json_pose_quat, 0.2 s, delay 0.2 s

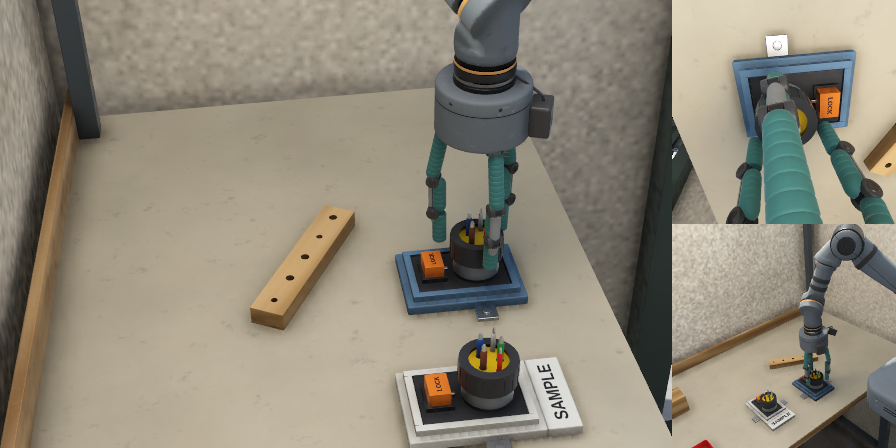R 438 99 926, 0 0 -100, 78 62 0, 69. Camera 674 1090 1677, -6 -81 -59, -99 11 -4
{"arm": {"position": [0.438, 0.099, 0.926], "rotation": [0.001, 0.436, 0.900, -0.001], "gripper": 0.069}}

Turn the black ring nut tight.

{"arm": {"rotation": [0.001, 0.307, 0.952, 0.000], "gripper": 0.051}}
